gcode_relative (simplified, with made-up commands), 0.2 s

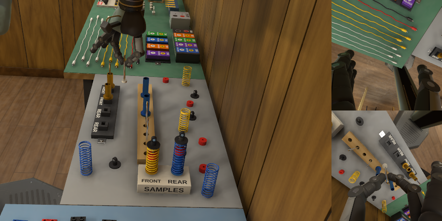R 395 -237 1042, -6 7 -100, -61 79 9, 1, tips 0 -11 145, 23 92 138, 0 8 146, -23 92 138. L 445 275 1079, 0 0 -100, 0 -100 0, 126, tips 0 76 145, 23 -74 147, 0 -74 147, -23 -74 147. Base. Camera 153 -1054 1451, 35 76 -55, 93 -37 8

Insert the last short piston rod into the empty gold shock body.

T1 G91 G1 X-5.1 Y47.4 Z-14.4 A0.0 B0.2 C0.0 S0.0
T2 G91 G1 X0.0 Y0.3 Z-0.1
